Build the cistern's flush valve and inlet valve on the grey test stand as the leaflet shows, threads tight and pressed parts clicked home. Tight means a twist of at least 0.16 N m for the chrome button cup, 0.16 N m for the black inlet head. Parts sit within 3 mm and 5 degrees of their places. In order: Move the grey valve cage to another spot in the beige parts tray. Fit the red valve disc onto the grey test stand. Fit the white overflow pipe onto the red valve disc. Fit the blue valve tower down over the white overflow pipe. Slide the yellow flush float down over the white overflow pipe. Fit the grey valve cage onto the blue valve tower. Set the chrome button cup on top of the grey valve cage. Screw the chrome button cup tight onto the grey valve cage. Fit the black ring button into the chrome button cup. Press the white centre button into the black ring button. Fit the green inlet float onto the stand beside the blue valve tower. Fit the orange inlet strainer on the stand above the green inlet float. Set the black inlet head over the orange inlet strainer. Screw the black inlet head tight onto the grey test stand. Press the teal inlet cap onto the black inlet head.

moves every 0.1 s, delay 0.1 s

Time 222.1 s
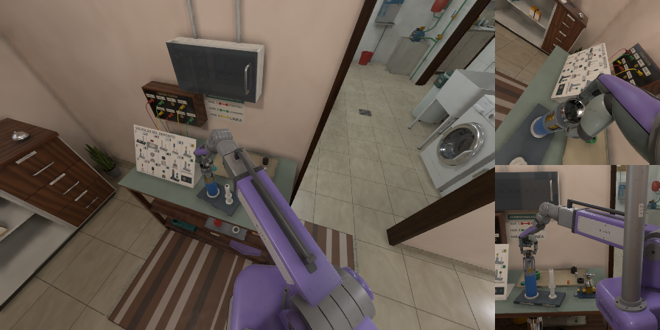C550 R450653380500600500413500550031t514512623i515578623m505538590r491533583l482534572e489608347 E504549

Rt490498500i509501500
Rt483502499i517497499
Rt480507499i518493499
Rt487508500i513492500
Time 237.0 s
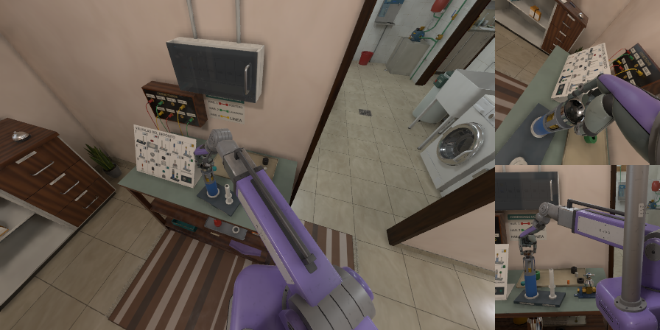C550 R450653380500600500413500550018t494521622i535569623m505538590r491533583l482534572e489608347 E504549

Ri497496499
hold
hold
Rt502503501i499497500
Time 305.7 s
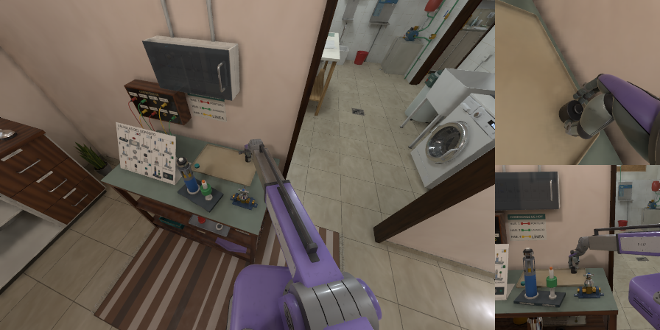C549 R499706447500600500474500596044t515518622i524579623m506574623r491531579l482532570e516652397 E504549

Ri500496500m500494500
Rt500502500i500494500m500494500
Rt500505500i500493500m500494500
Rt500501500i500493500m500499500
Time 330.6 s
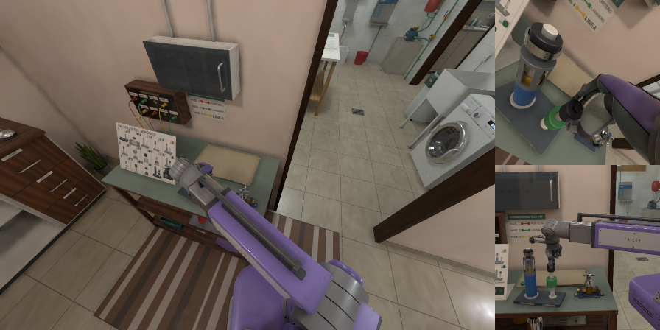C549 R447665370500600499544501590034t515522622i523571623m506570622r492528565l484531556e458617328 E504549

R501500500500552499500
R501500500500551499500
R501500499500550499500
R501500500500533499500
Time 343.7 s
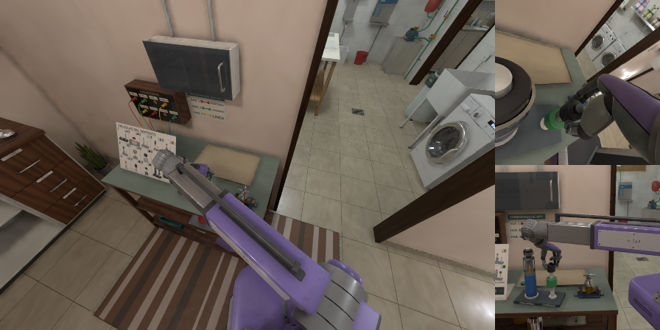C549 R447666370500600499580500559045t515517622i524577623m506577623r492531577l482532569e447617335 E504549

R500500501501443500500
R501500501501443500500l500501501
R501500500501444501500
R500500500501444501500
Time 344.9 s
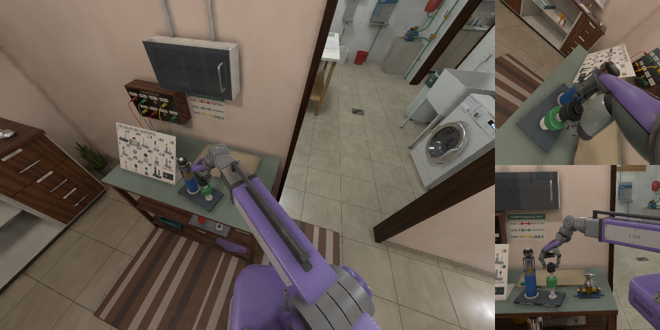C549 R445666370501600501401500515044t515518622i524576623m506577623r492532578l482533570e487617348 E504549

R501500500499482501500t499500500i500494500m500496500
R501500499499493501500t500499500m500496500
Rt500504499i500498499m501500500
Rt500510498i500496499m500498499r500499497l501499498
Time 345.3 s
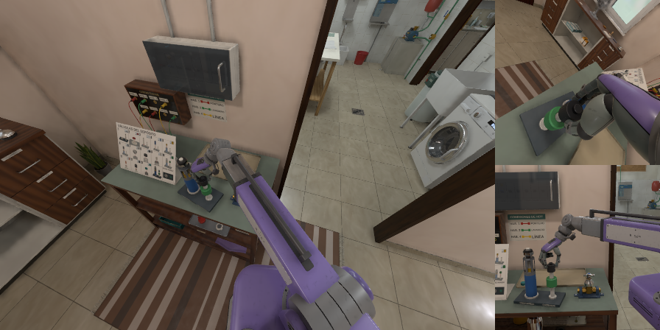C549 R445665370500600501400500499038t515518622i524571623m506572622r492532578l482533570e487617352 E504549

R501501500500509500500t501514497i499493499m500496499r500499496l502499496
R501501500500528500500r500499496
R501501500500543500500r500499496l502499496
R501500500500550500500t502512498i499493499r500499496l501499496
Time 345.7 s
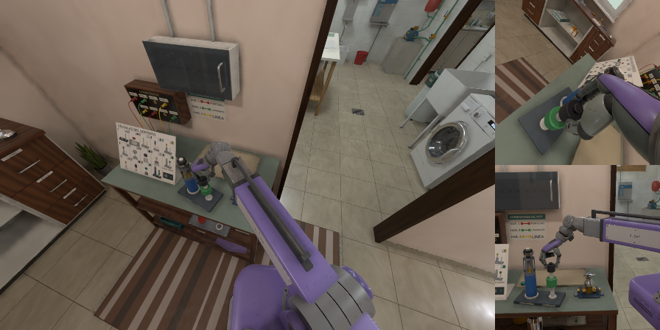C549 R445666370500600500405500532034t514521621i524570623m506570622r492531574l483531566e487617344 E504549

R501500500500551500500r500499496l501499496
R502501500501551500500t503512498r500499496l501499496
R502501499501552500500r500499496l501500496
R501501499501552499500t504512498r500499496
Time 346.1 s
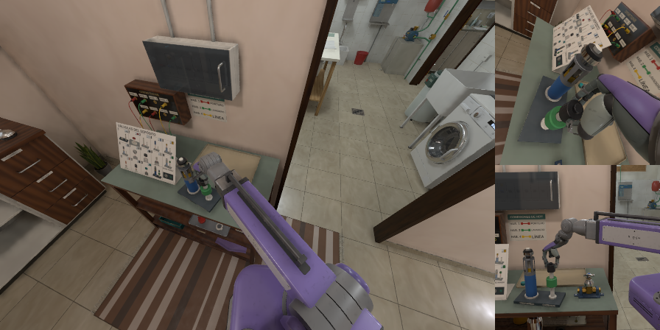C549 R446666370500600499450501586034t514521622i524570623m506570622r492529570l484530560e480617330 E504549

R501501499501551499500t504511498m500497499r500499496
R501501500501552499500r500500496l500501498
R501501499501552499500
R501501499501552499500
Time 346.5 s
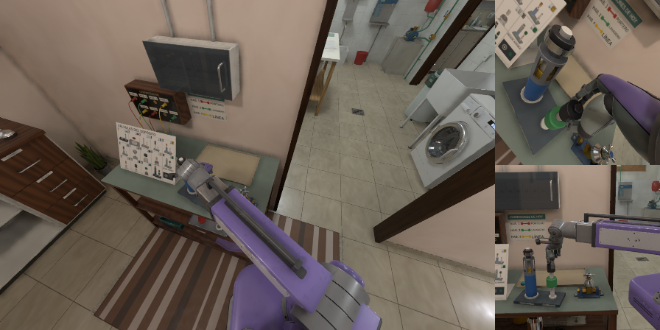C549 R446666370500600499518501598034t514522622i524570623m507570622r492529566l483531557e464617326 E504549

R501501499500552499500r500500497
R501501499500552499500
R501501499500552499500
R501501499499552499500
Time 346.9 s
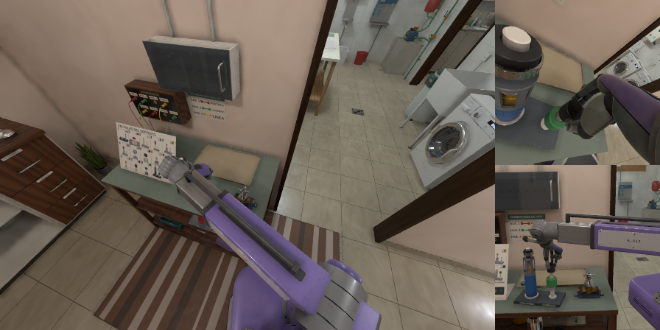C549 R447666370499600500579500561034t515521622i524570623m507570622r492529564l483531557e447617334 E504549

R501500499499542499500
R501500499499524499500
hold
hold
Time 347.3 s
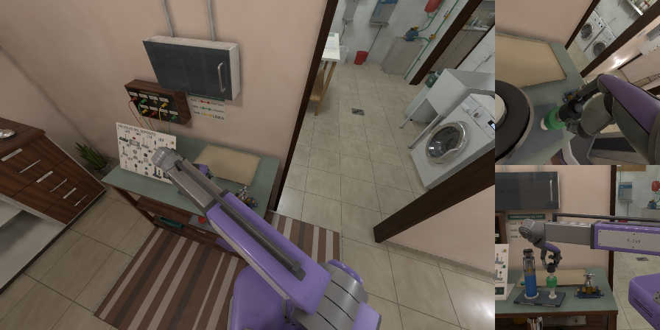C549 R447666369500600500596500527034t515521622i524570623m507570622r492529564l483531557e441617342 E504549

Rt502509498i499493499m500498500
Rt501503500i500498500m500499500r500500499
Rt499500500i500501500m500501500r500500501
Rt500499500r499500500
Ri500501500m500501500r500500499
Rt500499500i500501500m500502500r500500499
Rt500498500i500503500m500503500
Rt500496500i500504500m500504500
Ri500504500r500500501l500500501
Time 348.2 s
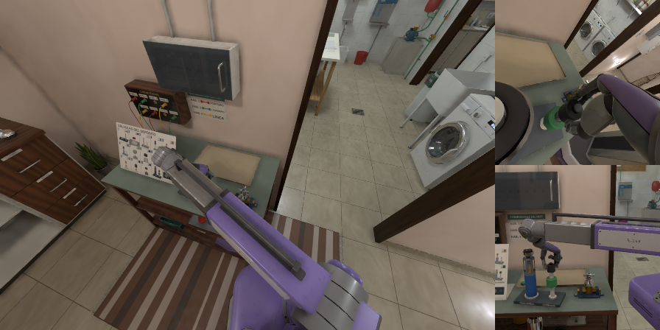C549 R447666369500600499596500527040t515518622i524574623m507573622r493529565l483531557e441617342 E504549

Rt500499500i500504500m500502501r499501506l500500506
Rt500501500i500502500m500502501l499500505
Rl499501509
Rr500501503l500500504
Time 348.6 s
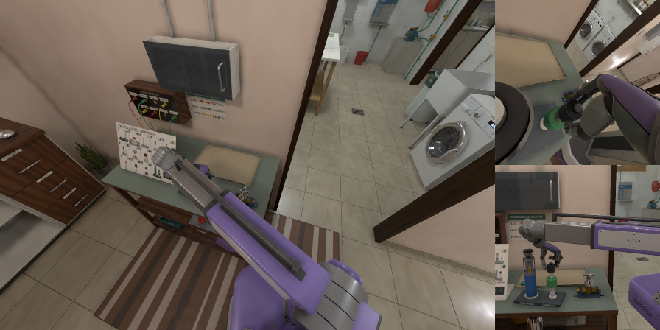C549 R447666369500600499596500527045t515517622i524578623m507576623r492529570l482531562e441617342 E504549

Rm500501500r500501503l500501503
R500500500500498500500r500501503l500501502
R501501501500480500500r500501503l500501502
R501501501500459501500r500501503l500501503
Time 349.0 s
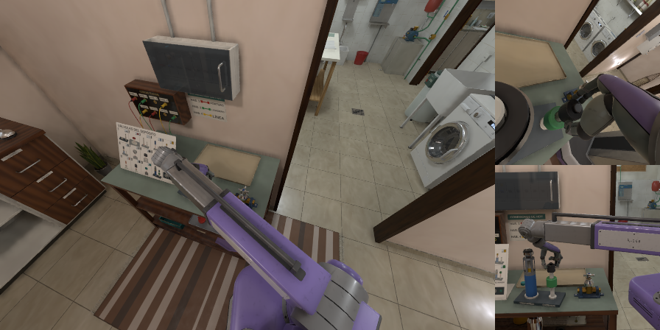C549 R447666370500600499595500530045t515517622i524578623m507577623r492531574l482532566e442617340 E504549

R502500500500447501500r500500503l500500504
R501500500501444500500
R501500500501443500500
R500500500501443501500
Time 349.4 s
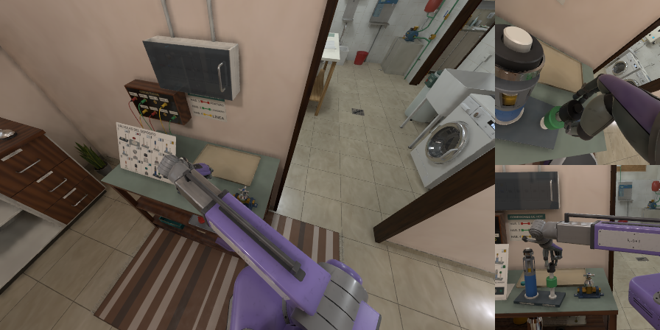C549 R447666370501600499551501586045t515517622i524578623m507577623r492531578l482532570e457617328 E504549

R500500501501443501500
R500501500501443501500
R501501500500443502500
R501500500500444502500
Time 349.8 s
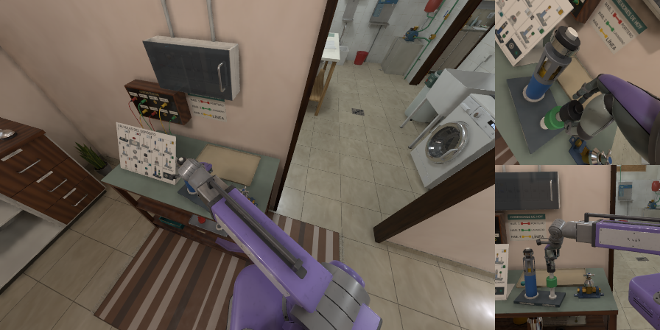C549 R446666370502600499474501597045t515517622i524578623m507578623r492531578l482532570e476617328 E504549

R500499501500444502500
R500500501500444502500
R500500500500443502500
R500500500500444502500t500501500i500497500m500498500
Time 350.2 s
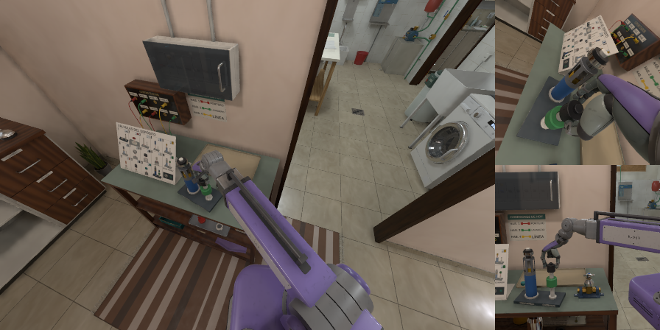C549 R446666370502600500413502550045t515517622i524578623m507578623r492531578l482532570e486617341 E504549

R499499500500457502500t500505500i500493500m500495500
R500500500499475501500m500495500
R501500499499489500500t500501500i499497500m500499500
R501501499t500505498i499497499m500499499r500500498l501500499
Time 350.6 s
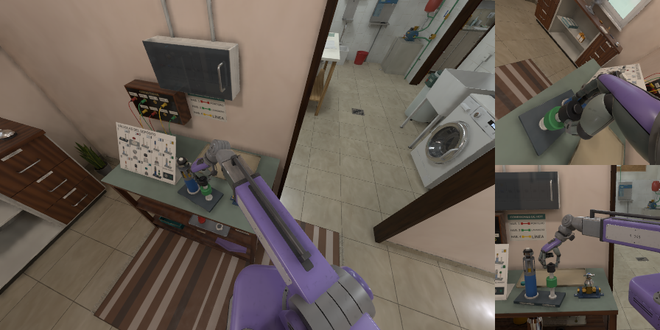C549 R445666370501600501400501501038t516519622i524571623m507573623r492531578l482532570e486617352 E504549

Rt500510498i499495499m499497499r500499496l501499497
R501501500500502501500t500512497i500495499m499495499r500499496l502499496
R501500500500518501500r500499496l502499496
R501500500500537500500t500512497i499493499m500496499r500499496l502500496
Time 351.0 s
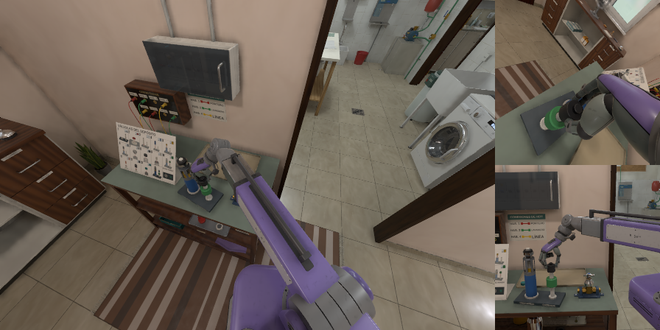C549 R445666370500600501400500502034t516521622i524570623m506570622r492530575l483531567e487618350 E504549

R501500500500548500500t501512498r500499496l501500496
R501500500501551500500r500499496l501499496
R501500500501552500500r500499496l501499496
R502500500501552500500r500499496
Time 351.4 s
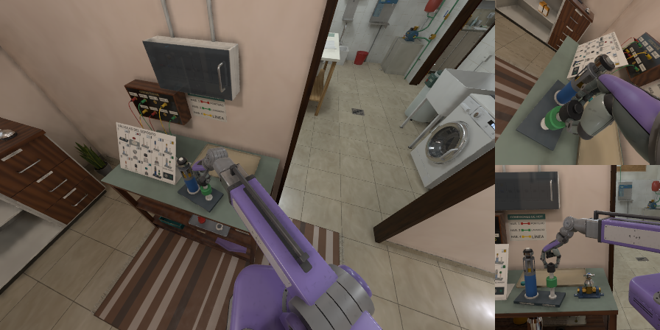C549 R446666370501600499422501563033t514521622i524570623m506569622r492529570l484530561e484617334 E504549

R502501500501551500500t503512497r500499496l500500498
R502501500501551500500r500500496
R502500499501551499500
R501500499501552499500r500500497l500501499
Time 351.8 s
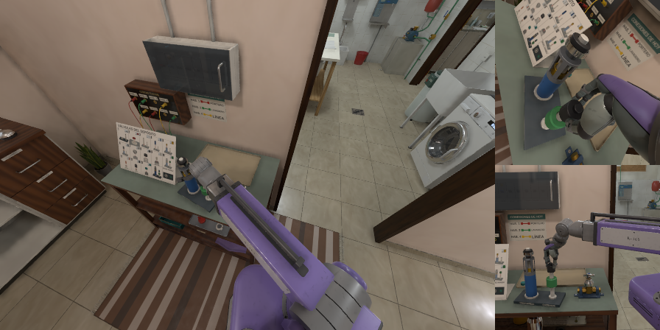C549 R446666370500600499483501598033t515521622i524570623m506570622r492528567l483530558e471617326 E504549

R501501499501552499500
R501501499500551499500
R501500499500551499500t503511498i499492499r499501498
R501500499500552499500
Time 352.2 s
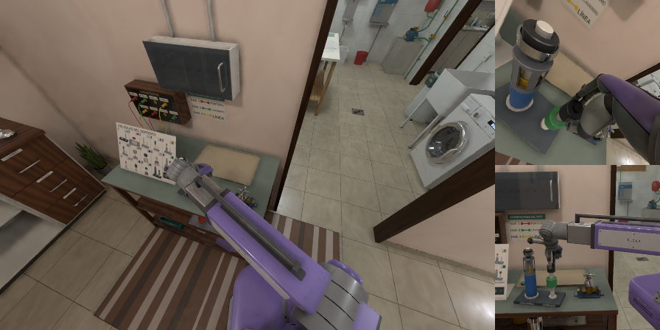C549 R447666370499600499552501585033t515522622i524570623m506570622r492528565l483531557e453617330 E504549

R501501499500552499500
R501501499499549499500
R501500499499533499500
R501500499499515499500
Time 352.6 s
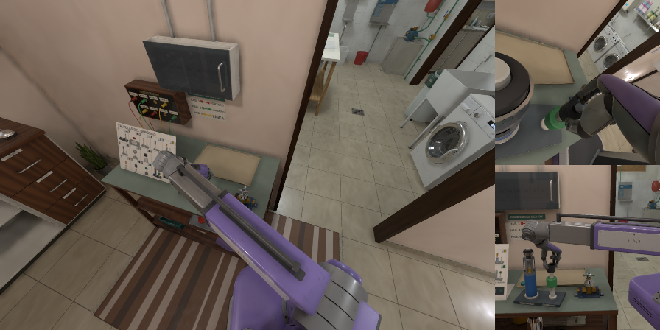C549 R447666370500600500595500533033t516522622i524570623m506570622r492529564l483531557e441617342 E504549

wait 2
Rt501509498i499493499m500498499
Rt500503500i500497500m500499500r500500499
R501500500t500499500i500501500m500501500r500499500
Rr499500500
Ri500501500m500501500r500501500
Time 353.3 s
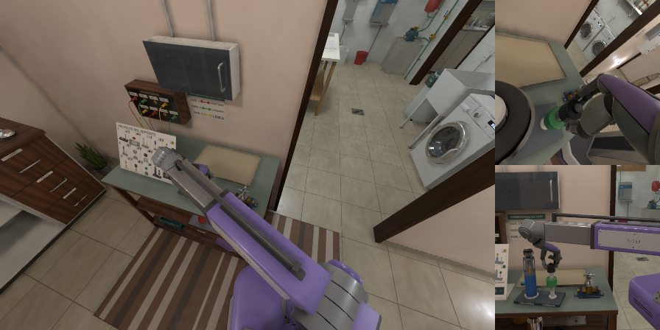C549 R447666369500600499596500527037t516520622i524572623m506571622r492529565l483531557e440617343 E504549

Rt500499500i500501500m500501500r500501500
Rt500498500i500503500m500503500r500500499
Rt500495500i500504500m500504500
Rt500497500i500504500m500504500r500500501l500500502
Rt499499500i500504500r500501505
Rt499501500m500502501r500501506l500500508
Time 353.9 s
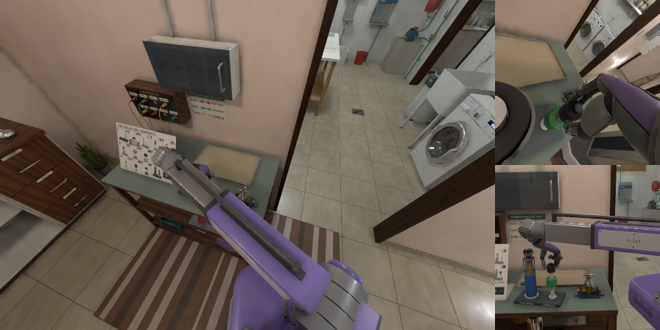C549 R447666369500600499596500527045t516516622i524576623m506575622r492529566l483531558e440617343 E504549

Ri499501500m500502501l500500505
R501501500500498500500r499501507l500501508
R501501500500480500500r499501506
R501501500500459501500r500501503l500501506
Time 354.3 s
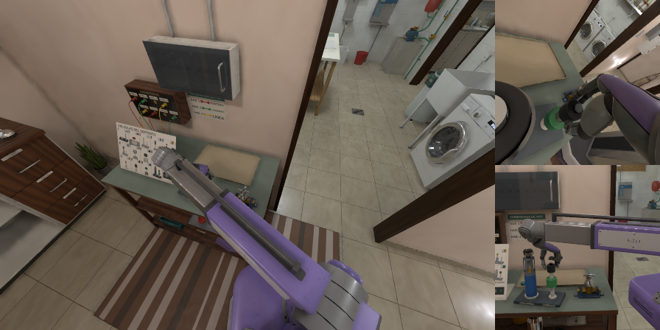C549 R447666370500600499595500530046t515517622i523578623m506577623r492530574l482531566e442618341 E504549

R502500500500447501500r500501502l500501502
R501499500501444500500l500501502
R500500501501443500500l500501502
R500500501501443501500
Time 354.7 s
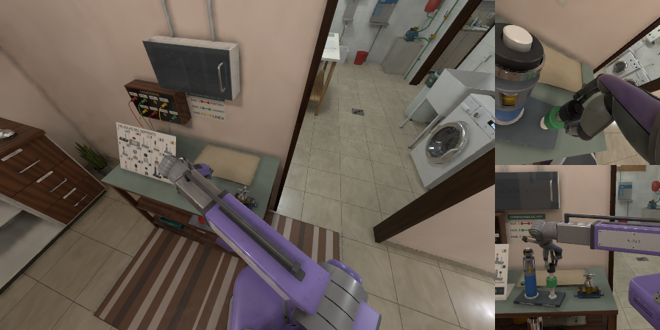C549 R446666370501600499551501586046t515517622i523578623m506577623r491531578l482532569e457617328 E504549

R501500500501443501500
R501500500501443501500
R500500500500444501500
R500500500500443502500
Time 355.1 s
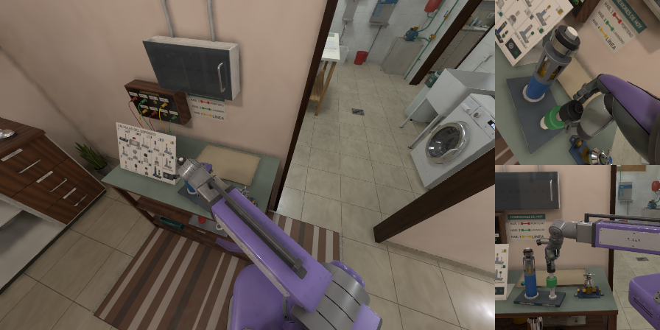C549 R446666370502600499474501597046t515517622i523578623m506577623r491532578l482532570e476617328 E504549

R500500500500443502500
R500500501500444502500
R500500500500444502500
R500500500500445502500t500501500i500505500m500498500
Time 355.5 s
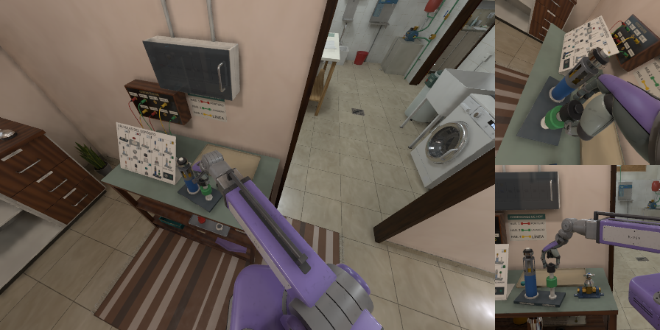C549 R445666370502600500413502550046t515517622i523578623m506577623r491532578l482532570e486617341 E504549

R500500500500458502500t500505500i500501500m500495500
R500500500499474501500i500501500m500494500
R501500499499488501500t499500500i500500499m500494500
Rt499499500m500494500
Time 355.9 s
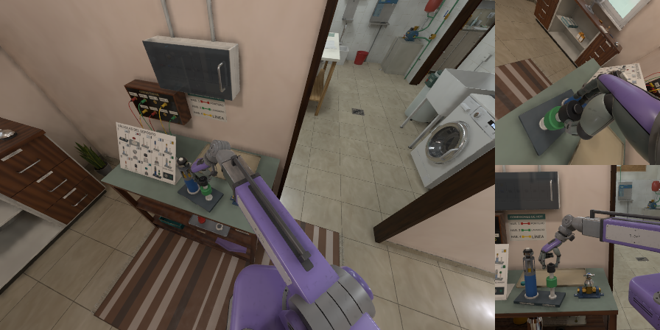C549 R445666370500600501400500501042t516519622i523580623m506572623r491532578l482532570e486618352 E504549

Ri500499500m500494500
Ri500495501m500494500
R501501500i500494500m500500499
Ri500498500
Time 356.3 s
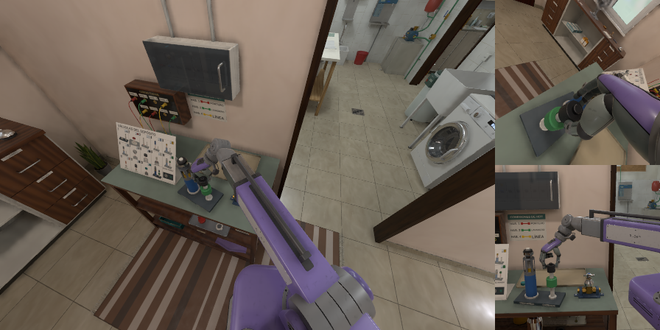C549 R445666370500600501400500499040t515517622i523577623m506567624r491532578l482532570e487618352 E504549

hold
Ri500498500
Ri500494500
R501500499500508500500i500493500m500500501
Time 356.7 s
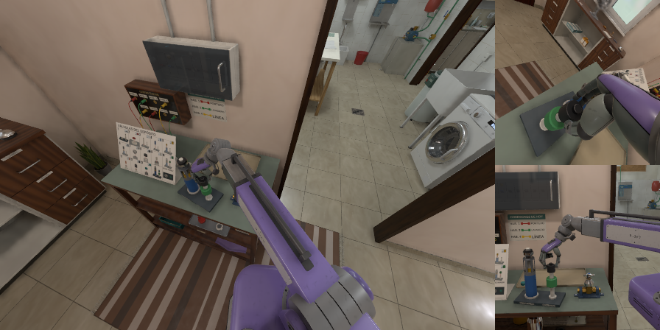C549 R445666370500600500400500499039t515517622i523573623m506569623r491532578l482532570e487618352 E504549

R501500500500525500500i500493500
R502500500500538500500i500493500
R502500500500543500500t500504499i500497499m500498499
R502501500501544500500t501512498i499494499m500494498r500499497l500500499
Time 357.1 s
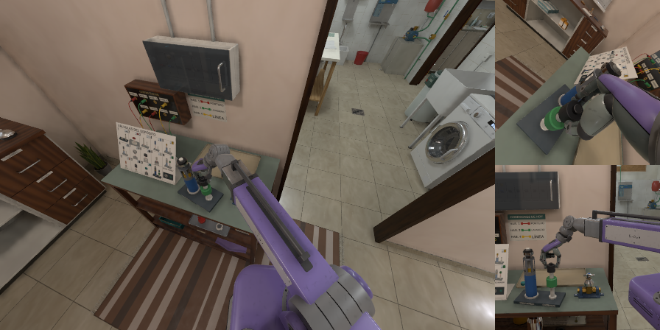C549 R445666370500600499409501542036t515518622i524568624m506569623r491532578l482532570e487618341 E504549

R502501500501544500500t501518496i499491498m500491497r500499496l501499496
R502500499501543500500t502519495i499489497m500490496r500499496
R502500499501542500500t502520495i498487497m500489496r500499496l502500496
R502500499501541499500r500499496l502500496
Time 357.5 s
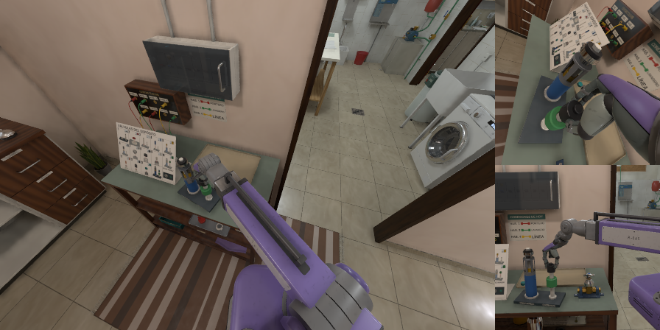C549 R446666370500600499449500586032t514520622i524568623m506568623r492530574l483531566e480618330 E504549

R502500499501542499500t503519495r500499496l501500496
R502500499501541499500r500499496l501499496
R502500499500540500500r500499496l500499496
R502500499500539500500r500499496l500500496
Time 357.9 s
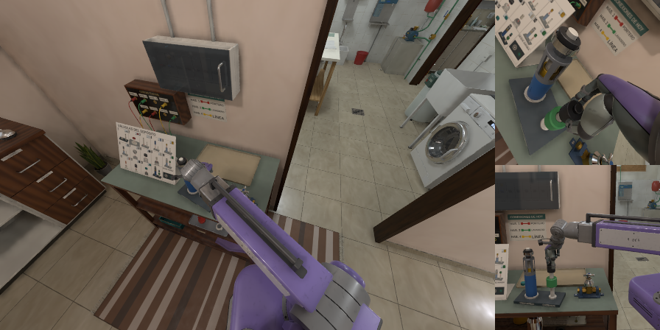C549 R446666370500600500503500600032t514521622i524568623m506568623r492529570l484531560e468618326 E504549

R502500498500539499500t503519495r500499496
R501500498500538499500r500500496
R501500498500537499500
R501500498500535499500r500500497
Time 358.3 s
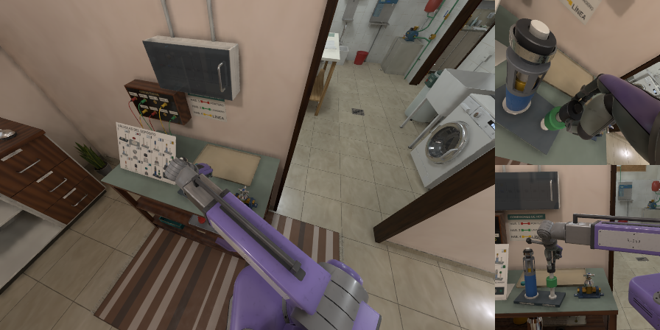C549 R447666370500600500554500584032t515521622i524568623m506568623r492529566l483531557e455618329 E504549

R501500498500534499500
R500500498499533500500
R500500498499531500500
R500500498499528500500
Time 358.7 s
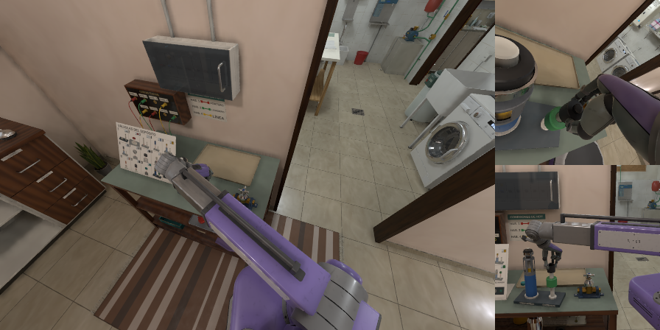C549 R447666370500600500586500552032t514521622i524568623m507568623r492528565l483531557e445618336 E504549

R500500498499526499500
R500500498499520499500
R501500498500511500500
Rt507519495m499487496r500501498
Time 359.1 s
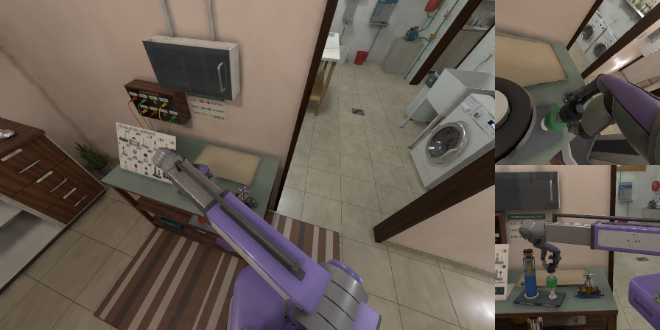C549 R447666370500600500596500527032t512521621i524568623m507569623r492528565l483531557e440618342 E504549

hold
hold
R501500499500500500500
hold
Rt508519495m499488496
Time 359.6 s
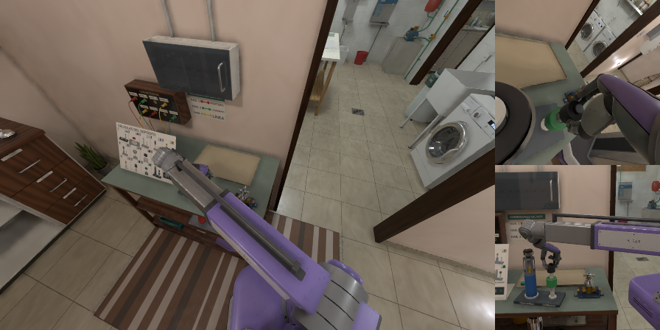C549 R447666370500600500596500528032t513521622i524568623m506568623r492529564l483531557e441618342 E504549

hold
R501500499500500500500
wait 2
Rt509520495
Rt507515497i498491498m499491497
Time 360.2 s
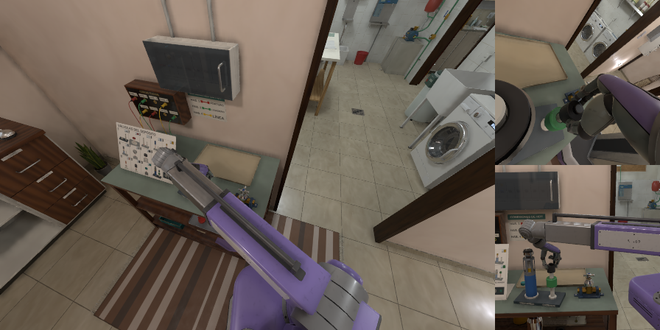C549 R447666370500600500596500528032t513521622i524567623m506568623r492529564l483531557e441618342 E504549

Rt502505499i499497499m500497499r500500499
Rt499500500i500501500m500501500r500500501l501500500
Rt500499500r499500500l499500500
Ri500501500m500501500r500500499l499500500
Rt501499500m500501500r500500499l500500501
Rt501497500i500503500m500503500l501500500
Rt501494500i499508500m500508500r500500503l501500504
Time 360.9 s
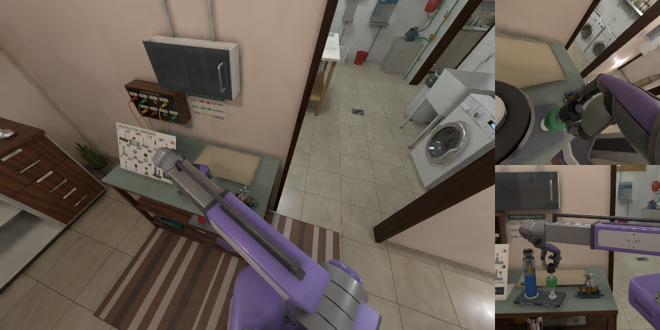C549 R447666370500600500596500528038t513518622i525571623m506571623r492529565l483531557e441618342 E504549

Rt501494500i499511500m500510500r499501506l500500504
Rt501497500i499507500l500500509
Rt501500500m500503499
Rt501502500r500501503l500501507
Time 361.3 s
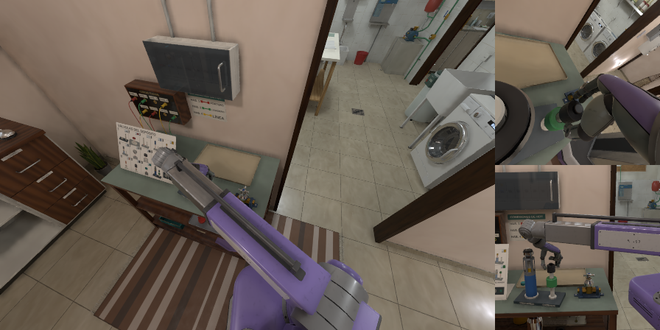C549 R447666370500600500596500528052t514513622i524580623m506580623r492530572l482531564e441618342 E504549

Rr500501503l500501506
Rr500501503l500501505
Rt500501500r500501503l500501502
Rl500501502
Rr500500502
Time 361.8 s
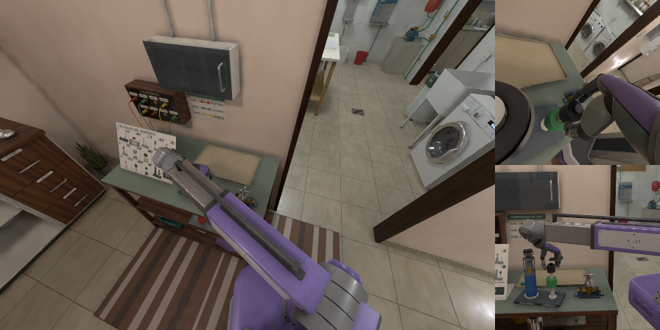C549 R447666370500600500596500528050t515515622i524580623m506580623r492532578l482532570e441618342 E504549

hold
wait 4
R501487499499501500500
R500472499500500501500t500501500i500502500m500499500
R499460501503495502500t500504500i500499500m500496500
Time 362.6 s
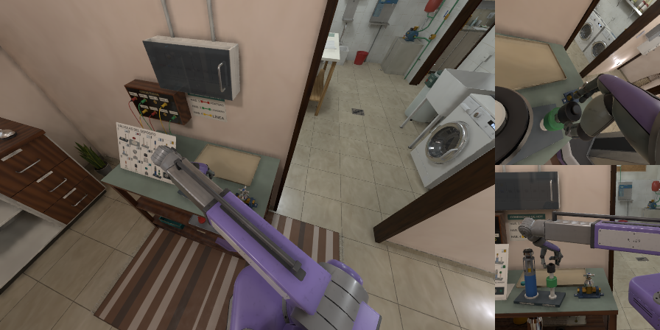C549 R447661370500600500596500527050t515515622i524580623m506580623r492532578l482532570e441613342 E504549

R498456503506490504500
R497459507509487505500i500494500m500496500
R496466510511485506500t500502500i500499500m500497500
R494473514512484505500i500499500
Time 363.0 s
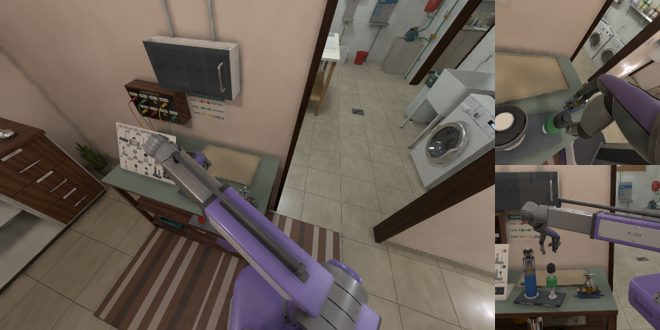C549 R445644373492599510590503543042t515519622i524577623m506575623r492532578l482532570e445599337 E504549

R492479516512484505500i500497500
R491484519511484503500i500495500
R490488521510483502500t500507498i500493499m500496499r500499498l501500499
R489492523509482500500t500501500i500499500m500501500r500500499l500500501
